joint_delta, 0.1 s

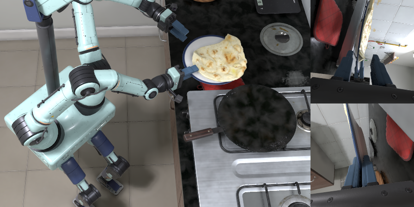R joints -75 55 -17 95 162 38 99, 221 453 161, 29 95 -12, -3 -12 -99, 9. L joints -11 -53 -80 115 44 53 147, 80 554 181, 99 0 -16, 16 -6 99, 39. Torso joints 252. Camera 788 -464 1617, -34 40 -85, 75 67 2

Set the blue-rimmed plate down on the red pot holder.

R501503499503504519497491 L473481473497497508504500
